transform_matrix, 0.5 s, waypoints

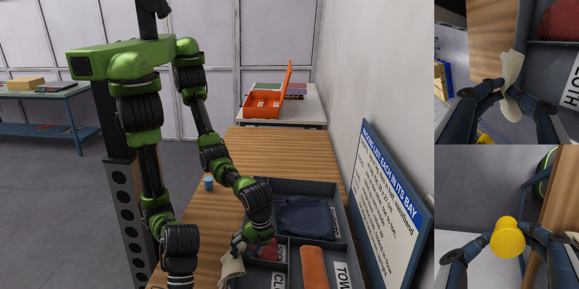R 301 -548 151, 0 0 -100, -22 97 0, 39, tips 0 -29 145, 12 25 146, -12 29 146. L 385 -284 153, -50 0 -87, 87 1 -50, 0, tips 0 7 143, 12 -11 147, -12 -9 146. Base. Camera 510 -933 849, -24 87 -42, 97 25 -5
right matrix: -0.975 -0.223 0.001 0.301 -0.223 0.975 -0.004 -0.548 0.000 -0.004 -1.000 0.151; gripper: 0.039; thumb: 0.000 -0.029 0.145; index: 0.012 0.025 0.146; middle: -0.012 0.029 0.146
left matrix: -0.013 0.868 -0.497 0.385 1.000 0.013 -0.004 -0.284 0.003 -0.497 -0.868 0.153; gripper: 0.000; thumb: 0.000 0.007 0.143; index: 0.012 -0.011 0.147; middle: -0.012 -0.009 0.146
base: 0.000 0.000 0.000

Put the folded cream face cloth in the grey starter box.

right gripper: 0.024; thumb: 0.000 -0.010 0.140; index: 0.012 0.015 0.143; middle: -0.012 0.011 0.140
left matrix: -0.013 0.904 -0.428 0.463 1.000 0.011 -0.008 -0.282 -0.003 -0.428 -0.904 0.093; thumb: 0.000 -0.014 0.132; index: 0.012 0.010 0.137; middle: -0.012 0.010 0.137
